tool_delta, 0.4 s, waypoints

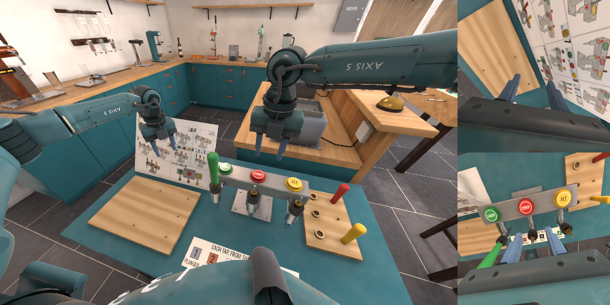R 109 269 316, 0 100 0, 96 0 -29, 46. L -248 381 466, 0 100 -1, 80 0 60, 54. Base. Head 11 40. Camera 592, 0 64 77, 100 0 0

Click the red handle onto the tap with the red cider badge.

R564640567500500500500 L500500501 B500500500
